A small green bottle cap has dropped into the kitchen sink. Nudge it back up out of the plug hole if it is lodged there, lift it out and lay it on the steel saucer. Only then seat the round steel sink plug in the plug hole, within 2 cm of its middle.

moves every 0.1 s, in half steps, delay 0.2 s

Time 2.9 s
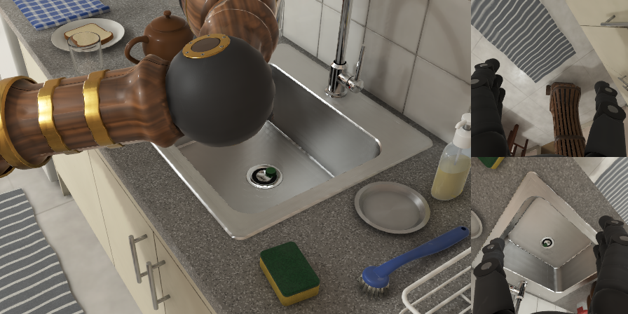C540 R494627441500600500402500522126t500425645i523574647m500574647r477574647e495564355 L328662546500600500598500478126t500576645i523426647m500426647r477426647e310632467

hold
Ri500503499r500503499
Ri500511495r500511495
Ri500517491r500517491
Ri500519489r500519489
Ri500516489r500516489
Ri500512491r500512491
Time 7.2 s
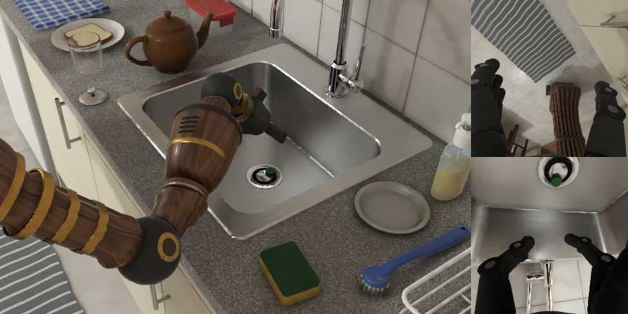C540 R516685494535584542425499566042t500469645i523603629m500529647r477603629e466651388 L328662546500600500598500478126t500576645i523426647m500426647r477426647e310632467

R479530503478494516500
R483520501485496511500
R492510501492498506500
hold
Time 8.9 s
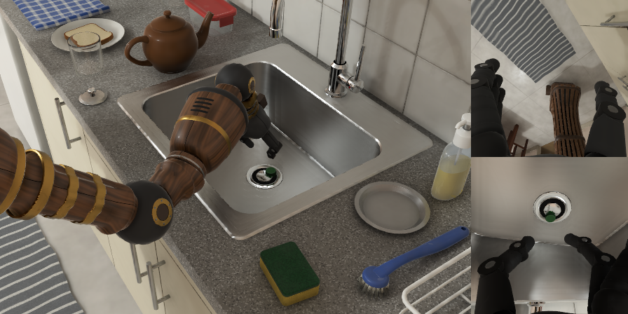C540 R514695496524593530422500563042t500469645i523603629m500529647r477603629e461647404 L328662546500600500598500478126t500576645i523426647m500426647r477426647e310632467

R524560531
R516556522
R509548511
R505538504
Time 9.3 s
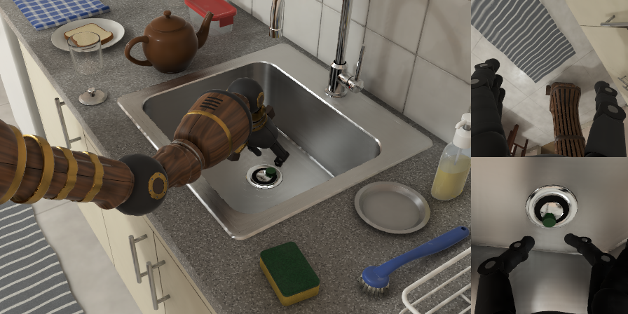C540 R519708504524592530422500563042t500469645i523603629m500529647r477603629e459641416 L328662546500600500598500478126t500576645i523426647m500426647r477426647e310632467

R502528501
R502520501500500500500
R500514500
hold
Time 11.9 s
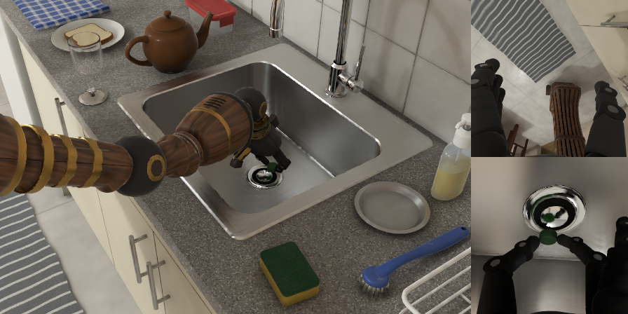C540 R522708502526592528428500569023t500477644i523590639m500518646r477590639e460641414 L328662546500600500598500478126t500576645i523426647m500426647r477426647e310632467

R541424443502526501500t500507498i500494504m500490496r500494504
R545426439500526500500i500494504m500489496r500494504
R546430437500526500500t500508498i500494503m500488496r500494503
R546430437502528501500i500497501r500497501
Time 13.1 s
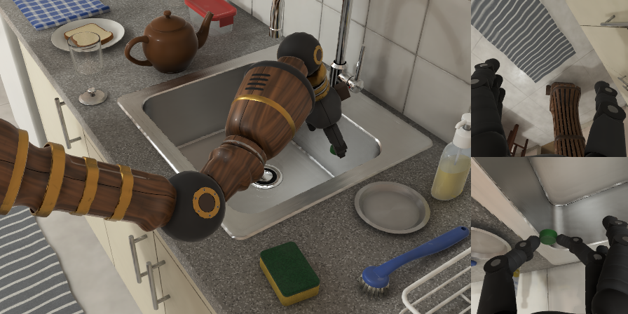C540 R552665460538592510481497598022t500477645i523579645m500518646r477579645e486629381 L328662546500600500598500478126t500576645i523426647m500426647r477426647e310632467

R552506418500524500500i500505497r500505497
R547514424500524500500
R539520439502522501500
R531524452500518500500
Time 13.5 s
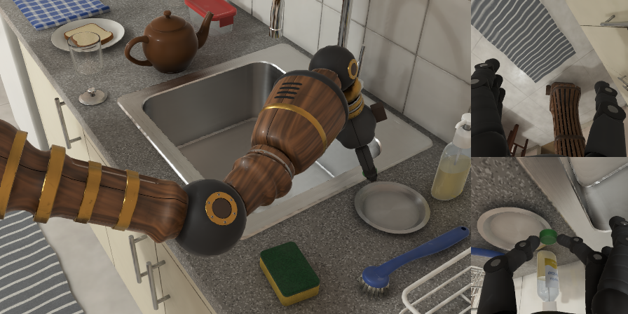C540 R565666439539592502503496600023t500477645i523586641m500518646r477586641e491621370 L328662546500600500598500478126t500576645i523426647m500426647r477426647e310632467

R520526467500512500500
R511526481500508500500i500501499r500501499
R506520490500508500500
R501514496
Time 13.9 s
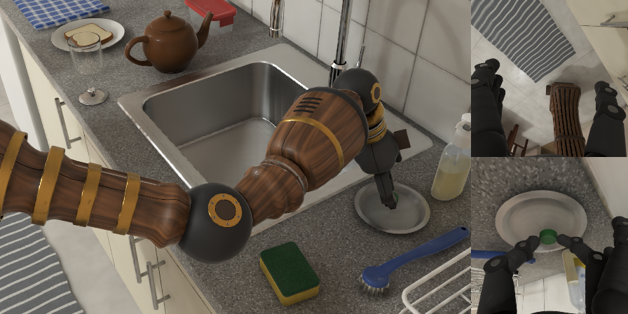C540 R570671432539592499513496599023t500477645i523587641m500518646r477587641e491621368 L328662546500600500598500478126t500576645i523426647m500426647r477426647e310632467

R500508500500502500500
hold
Rt500504499i500500501m500493498r500500501
Rt500505499i500498502m500492498r500498502
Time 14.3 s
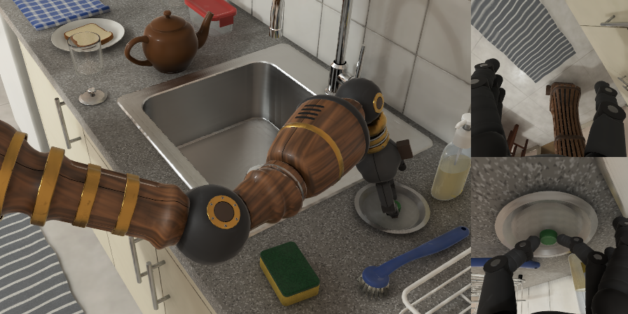C540 R570674431539592497517496599023t500477645i523588640m500518647r477588640e491622369 L328662546500600500598500478126t500576645i523426647m500426647r477426647e310632467

Rt500504499i500497502m500493498r500497502
R500502500t500501500i500499500m500498500r500499500
R500500500t500499500i500501499m500501500r500501499
R500498500t500498500i500502498m500502500r500502498
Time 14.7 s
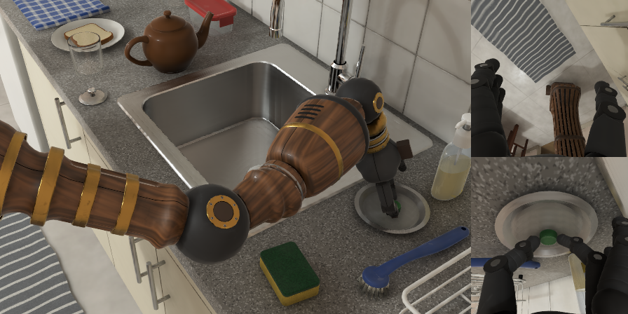C540 R570674431539592497517496599023t500477644i523586641m500518647r477586641e491622369 L328662546500600500598500478126t500576645i523426647m500426647r477426647e310632467

Rt500496500m500503499
R498496499t500495500m500504500
R497490500t500495500i500508495m500506500r500508495
R492480503500494500500t500498500i500511493r500511493
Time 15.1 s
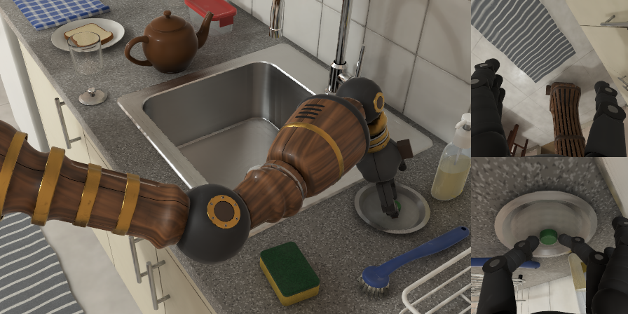C540 R570674431538592497516496599028t500475645i523587640m500521646r477587640e491621369 L328662546500600500598500478126t500576645i523426647m500426647r477426647e310632467

R485470508499488502500i500511493r500511493
R466464521500484503500i500507495r500507495
R446464535500478503500i500504496r500504496
R428470546499472502500i500503498r500503498
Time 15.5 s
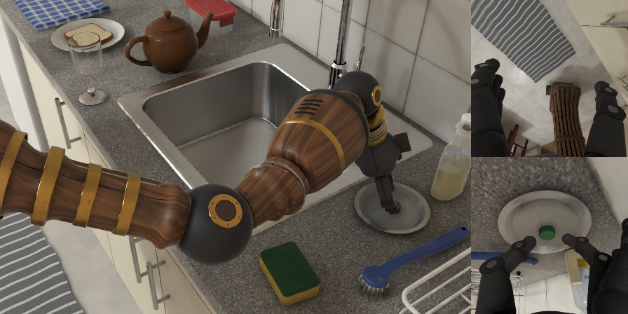C540 R568669433538592499510497599036t500472645i523599632m500526647r477599632e492618366 L328662546500600500598500478126t500576645i523426647m500426647r477426647e310632467

R415478553497470503500
R412484556497468503500
R412490556499468504500
R412494556499468504500
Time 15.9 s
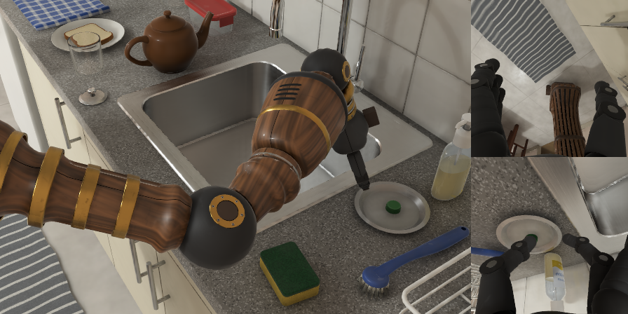C540 R551663444536593506489498599037t500472645i523602629m500526647r477602629e492618364 L328662546500600500598500478126t500576645i523426647m500426647r477426647e310632467

R412496556499468502500
R412498556499468502500
R412498556500466500500
R411498558500466500500
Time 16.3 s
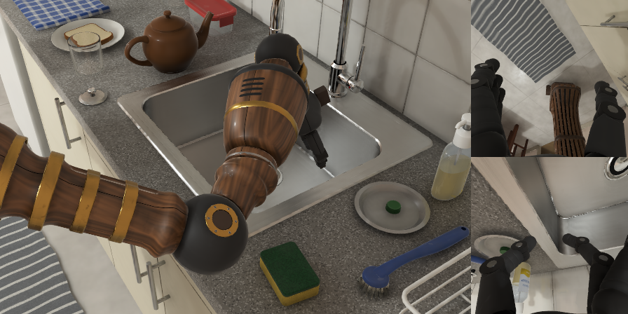C540 R531662456533594514465499594037t500472645i523602629m500526647r477602629e488627369 L328662546500600500598500478126t500576645i523426647m500426647r477426647e310632467

R411498558498466499500
R412498556498466499500
R412498556500466500500
R410496555501466498500
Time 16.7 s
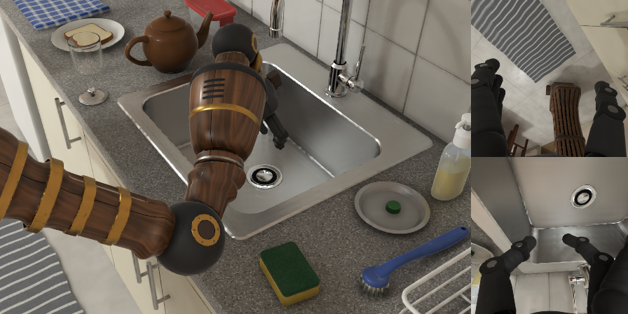C540 R509661471528593522439500579037t500472645i523602629m500526647r477602629e479640380 L328662546500600500598500478126t500576645i523426647m500426647r477426647e310632467

R410494552501466498500
R410492552500466500500
R409490554500466500500
R409492554501466498500
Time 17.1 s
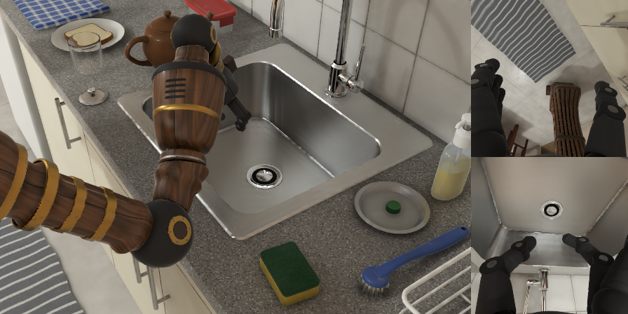C540 R489660483522593529420500560037t500472645i523602629m500526647r477602629e466649393 L328662546500600500598500478126t500576645i523426647m500426647r477426647e310632467

R410492552501466498500
R410490552500466500500
R410492552500466500500
R412492553500466500500
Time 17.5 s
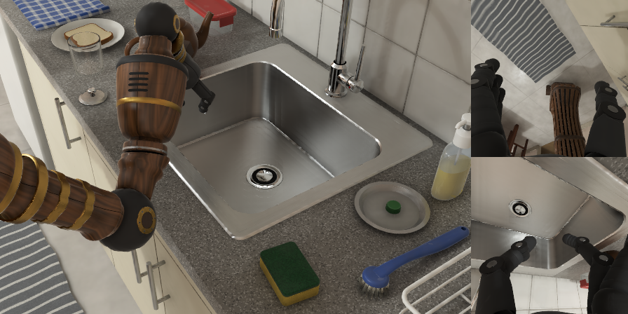C540 R471659493516593534408501540037t500472645i523602629m500526647r477602629e449655407 L328662546500600500598500478126t500576645i523426647m500426647r477426647e310632467

R410492555499466502500
R409494554497466500500
R410494552497466500500
R410494552497468500500
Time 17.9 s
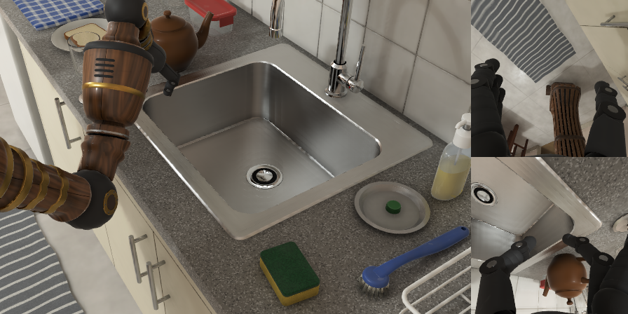C540 R448657507505593535401501511037t500472645i523602629m500526647r477602629e431654420 L328662546500600500598500478126t500576645i523426647m500426647r477426647e310632467

R410498552497468500500
R419500549496470502500
R428502544496474502500
R439504537499478502500
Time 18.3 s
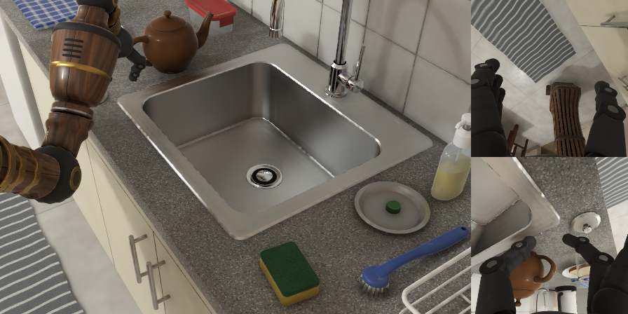C540 R430656517497594533401501489037t500472645i523602629m500526647r477602629e416649430 L328662546500600500598500478126t500576645i523426647m500426647r477426647e310632467

R450508528500482500500
R463514521500486500500
R474518515500488500500
R486510507
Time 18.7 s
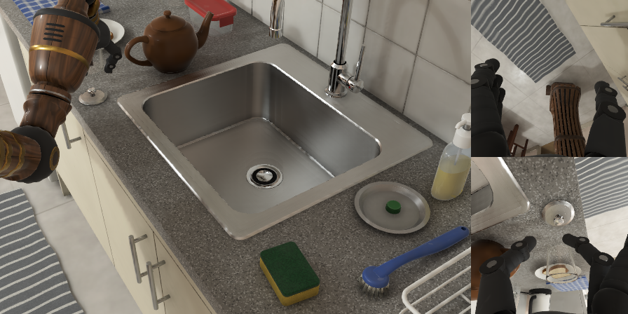C540 R418658525492595530404500474037t500472645i523602629m500526647r477602629e409645434 L328662546500600500598500478126t500576645i523426647m500426647r477426647e310632467

R496502502
R500500500500500500500
hold
R501500498
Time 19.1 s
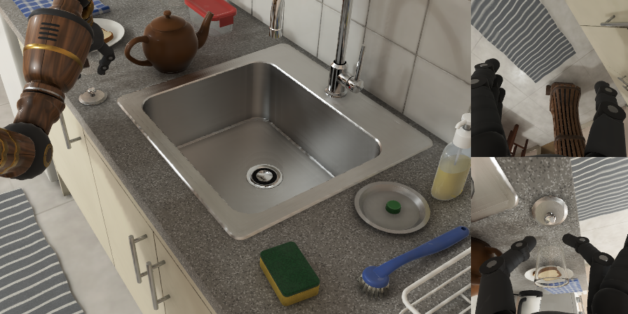C540 R415660526491595529405500470037t500472645i523602629m500526647r477602629e408644434 L328662546500600500598500478126t500576645i523426647m500426647r477426647e310632467

R500508497
R498520496
R497530497
R497536497
R497530497
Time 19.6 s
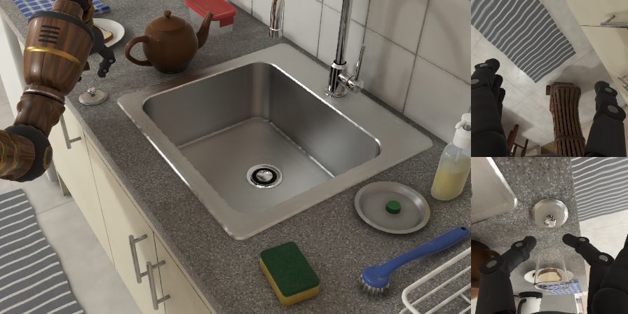C540 R415663526491595530405500470037t500472645i523602629m500526647r477602629e407646432 L328662546500600500598500478126t500576645i523426647m500426647r477426647e310632467

R500522497
R501518498
R500514500
hold
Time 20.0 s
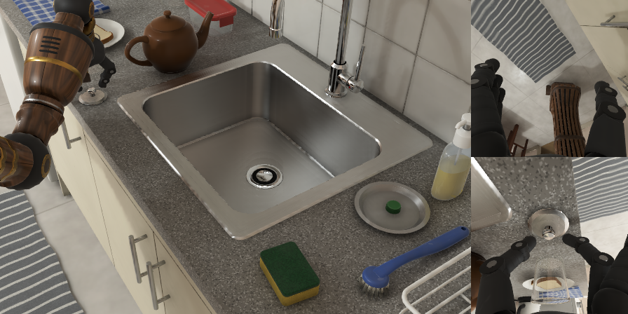C540 R415670526491595530405500470037t500472645i523602629m500526647r477602629e407648430 L328662546500600500598500478126t500576645i523426647m500426647r477426647e310632467

hold
hold
R501500498t500504500m500495500
hold
Rt500504500m500495500
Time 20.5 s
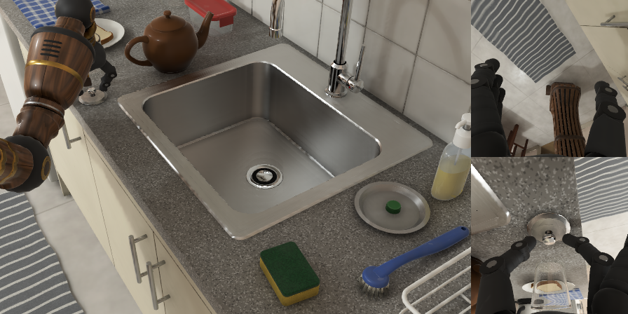C540 R414671526491595530405500470036t500472645i523602629m500526647r477602629e407648430 L328662546500600500598500478126t500576645i523426647m500426647r477426647e310632467

R500500500t500504500m500495500
Rt500504500m500495500
Rt500504500m500495500
Rt500504500m500495500
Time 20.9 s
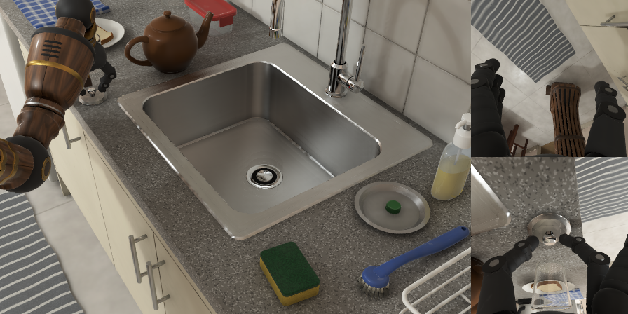C540 R415672526491595530405500470024t500477645i523602629m500519647r477602629e407649430 L328662546500600500598500478126t500576645i523426647m500426647r477426647e310632467

Rt500504501m500494500
Rt500504500m500499499
Rt500501499m500496498
Rt500504498i500497503m500491496r500497503
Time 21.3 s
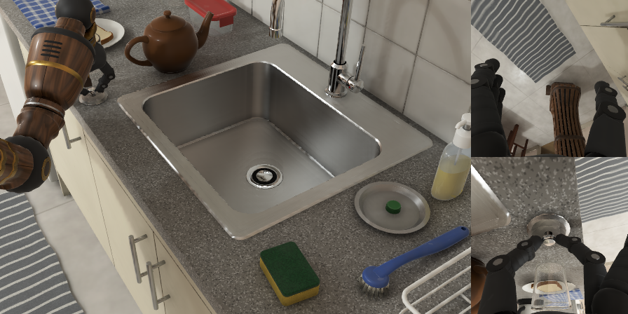C540 R415671526491595530405500470018t500480645i523602629m500516647r477602629e407649430 L328662546500600500598500478126t500576645i523426647m500426647r477426647e310632467

Rt500507497i500494505m500485494r500494505
R498496499i500494505r500494505
R504484498500502500500t500508497i500494505m500487495r500494505
R514468496500504500500i500494505m500488496r500494505
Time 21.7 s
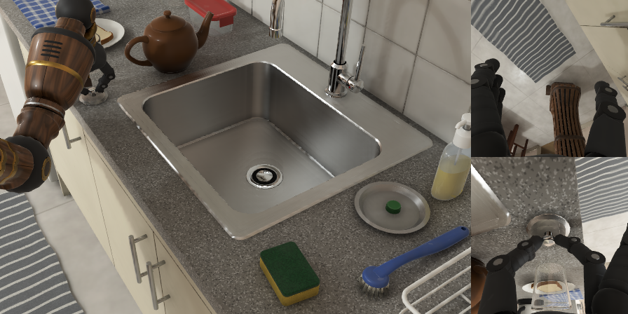C540 R415671526491595529405500470016t500481645i523598633m500514646r477598633e407649430 L328662546500600500598500478126t500576645i523426647m500426647r477426647e310632467

R536462494500508500500i500493505r500493505
R562464493500512500500
R586472489500512500500
R600482488502514501500i500496503r500496502
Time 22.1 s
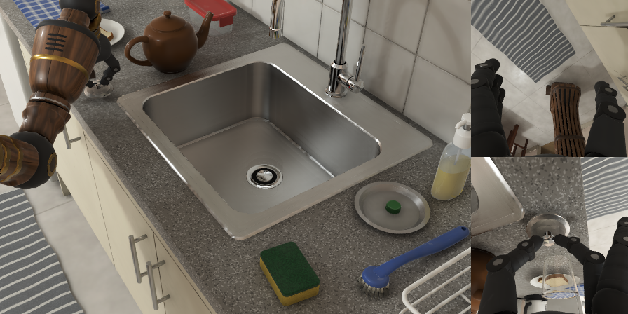C540 R423664525493595530403500476016t500481644i523590639m500514646r477590639e413647432 L328662546500600500598500478126t500576645i523426647m500426647r477426647e310632467

R605492485499514502500i500495503r500495503
R607498486500512500500i500497502r500495503
R605504488500512500500i500500499r500495503
R604508487500512500500i500499500
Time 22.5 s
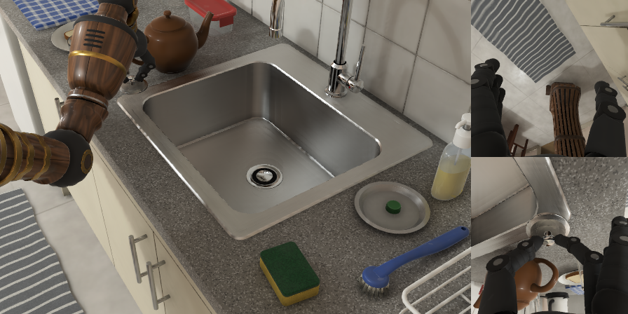C540 R446662522495595531401500485016t500481644i523586642m500514646r477585642e430645430 L328662546500600500598500478126t500576645i523426647m500426647r477426647e310632467

R604514487500512500500
R604522487500512500500i500495503r500499500
R600532486500512500500
R594542483501510498500
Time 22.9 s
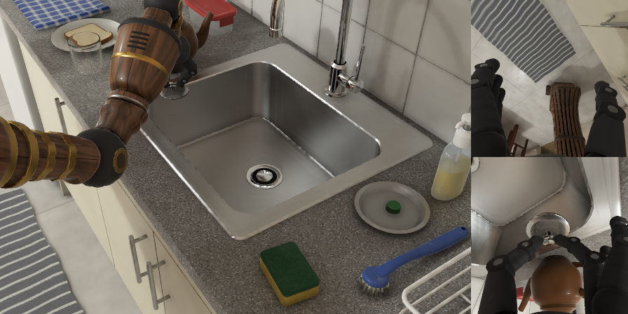C540 R469666520498595531400499495016t500481644i523584642m500514646r477582644e445642426 L328662546500600500598500478126t500576645i523426647m500426647r477426647e310632467

R588552478501510498500i500499500r500498501
R583560471500510500500
R576566467500510500500
R571570466500510497500i500498501r500498501
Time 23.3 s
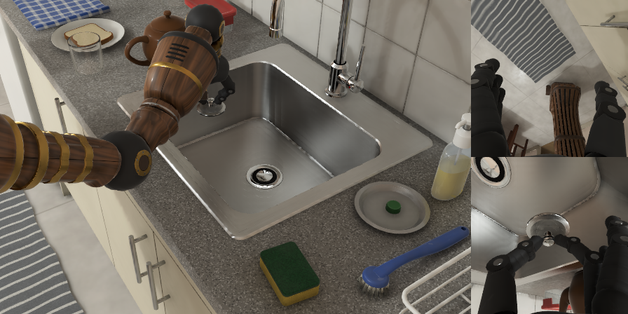C540 R491679514500595530400499503015t500481644i523581644m500514646r477580644e455640421 L328662546500600500598500478126t500576645i523426647m500426647r477426647e310632467

R570572468500510497500
R567574468501510498500
R561574469500510500500
R552570471500508500500
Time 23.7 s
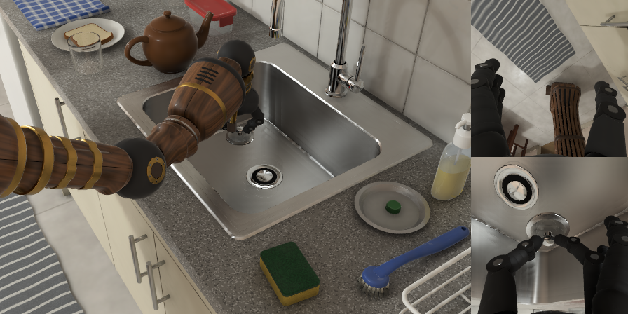C540 R505694508503595530401500510015t500481644i523579645m500514646r477579645e460640416 L328662546500600500598500478126t500576645i523426647m500426647r477426647e310632467

R541562477501508498500
R530554484501506498500
R519542490501504498500
R511532494501504498500
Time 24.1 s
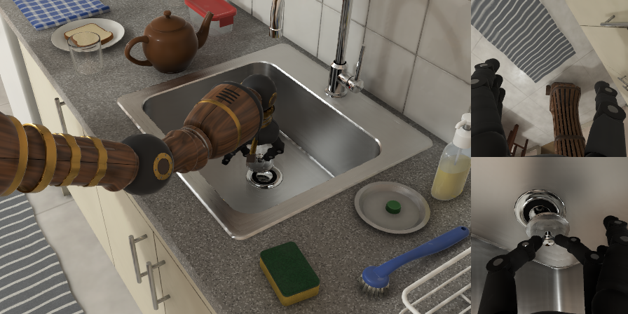C540 R515710503505595530401500516015t500481644i523579645m500514646r477579645e462637417 L328662546500600500598500478126t500576645i523426647m500426647r477426647e310632467

R505524497
R501516498500502500500
R500506500
hold
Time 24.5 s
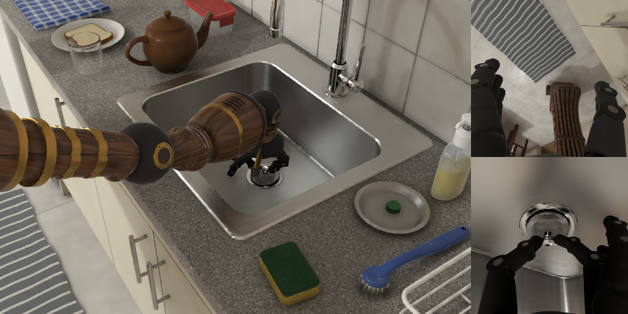C540 R516714502505595531402500518015t500481644i523579645m500514646r477579645e462634420 L328662546500600500598500478126t500576645i523426647m500426647r477426647e310632467

hold
Rt500504499m500494498
R500500500t500501500m500499500
R500498500t500498500m500501500
R498496499t500497500m500503500
R500496500t500496500m500504500
R500492500t500492500i500507496m500510500r500507496
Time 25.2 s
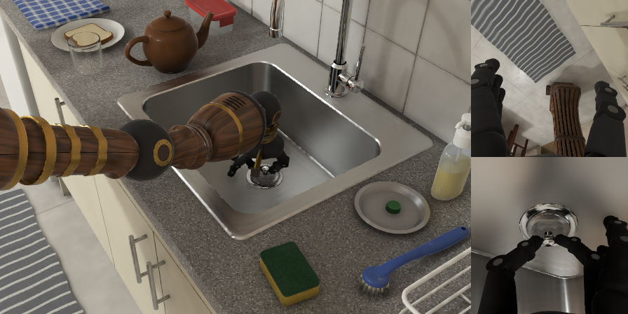C540 R516714502506595530402500518019t500479645i523579645m500516647r477579645e462634420 L328662546500600500598500478126t500576645i523426647m500426647r477426647e310632467

R500478500504504498500t500490500i500514492m500512500r500514492
R501466498507508498500i500515491m500510500r500518489
R500448497511512496500i500514490r500513491
R500432497517516496500t500498500i500511492r500510492
